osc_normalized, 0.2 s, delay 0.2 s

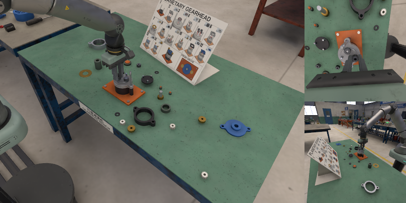R 496 -229 919, 0 0 -100, -100 1 0, 18. Base. Camera 13 -798 1509, 55 44 -71, 64 -77 3

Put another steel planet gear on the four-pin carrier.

[-0.001, 0.000, -0.028, 0.000, 0.000, 0.000, 0.87, 0.000, 0.000, 0.000]
